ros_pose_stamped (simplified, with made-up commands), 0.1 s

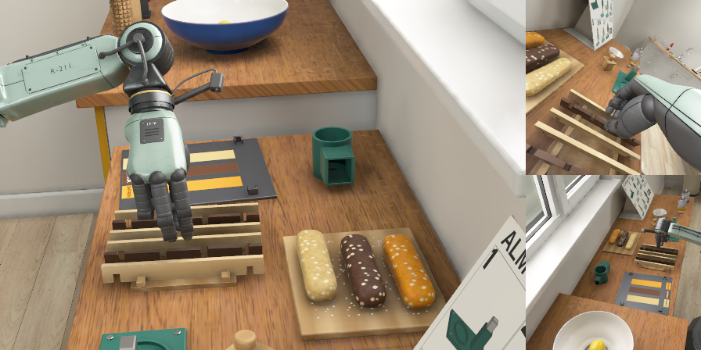R 496 -213 875, 6 -7 -100, -21 -98 6, 11, tips 19 41 149, 31 71 150, 8 71 150, -14 48 80. Camera 384 -1215 1433, 21 88 -44, 97 -25 -4
pose: {position: {x: 0.4961, y: -0.2130, z: 0.8752}, orientation: {x: 0.993, y: -0.104, z: 0.033, w: 0.033}}
gripper: {position: 0.0106}
thumb: {thumb_x: 0.0195, thumb_y: 0.0412, thumb_z: 0.1489}
index: {index_x: 0.0308, index_y: 0.0707, index_z: 0.1497}
middle: {middle_x: 0.0082, middle_y: 0.0710, middle_z: 0.1501}
ring: {ring_x: -0.0137, ring_y: 0.0483, ring_z: 0.0801}

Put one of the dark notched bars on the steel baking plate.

pose: {position: {x: 0.4976, y: -0.2138, z: 0.8597}, orientation: {x: 0.994, y: -0.100, z: 0.029, w: 0.035}}
gripper: {position: 0.0108}
thumb: {thumb_x: 0.0195, thumb_y: 0.0410, thumb_z: 0.1493}
index: {index_x: 0.0308, index_y: 0.0710, index_z: 0.1498}
middle: {middle_x: 0.0084, middle_y: 0.0711, middle_z: 0.1505}
ring: {ring_x: -0.0137, ring_y: 0.0483, ring_z: 0.0802}
